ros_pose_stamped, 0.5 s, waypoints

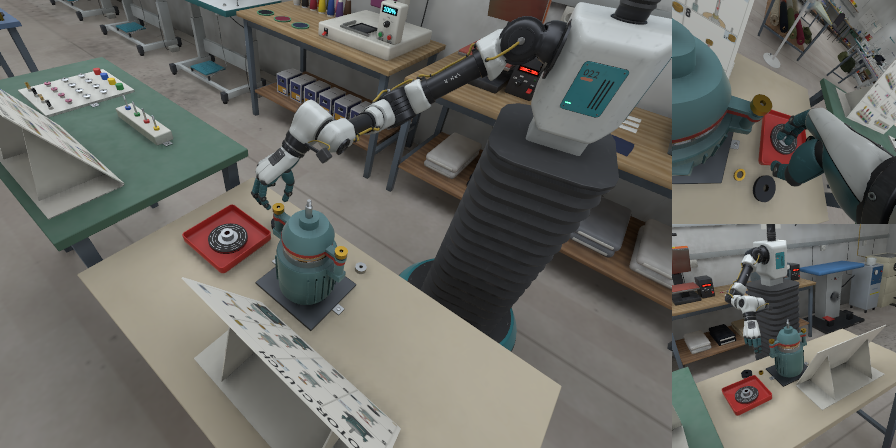R 490 -577 176, 0 0 -100, 84 -55 0, 33, tips 15 23 124, 24 71 126, 6 71 125, -10 41 65, -21 40 58. Base. Camera 1012 -171 770, -64 -28 -71, -48 87 8
pose: {position: {x: 0.4901, y: -0.5775, z: 0.1759}, orientation: {x: -0.880, y: -0.476, z: -0.001, w: 0.002}}
gripper: {position: 0.0334}
thumb: {thumb_x: 0.0146, thumb_y: 0.0226, thumb_z: 0.1239}
index: {index_x: 0.0241, index_y: 0.0711, index_z: 0.1257}
middle: {middle_x: 0.0063, middle_y: 0.0709, middle_z: 0.1251}
ring: {ring_x: -0.0099, ring_y: 0.0407, ring_z: 0.0646}
little: {little_x: -0.0213, little_y: 0.0395, little_z: 0.0580}
base: {forward: 0.0000, left: 0.0000, turn_left: 0.000}

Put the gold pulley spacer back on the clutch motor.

pose: {position: {x: 0.4641, y: -0.5538, z: 0.0455}, orientation: {x: -0.793, y: -0.609, z: 0.000, w: -0.001}}
gripper: {position: 0.0333}
thumb: {thumb_x: 0.0142, thumb_y: 0.0228, thumb_z: 0.1238}
index: {index_x: 0.0241, index_y: 0.0710, index_z: 0.1257}
middle: {middle_x: 0.0061, middle_y: 0.0706, middle_z: 0.1248}
ring: {ring_x: -0.0099, ring_y: 0.0397, ring_z: 0.0656}
little: {little_x: -0.0208, little_y: 0.0386, little_z: 0.0598}
base: {forward: 0.0001, left: 0.0001, turn_left: 0.000}
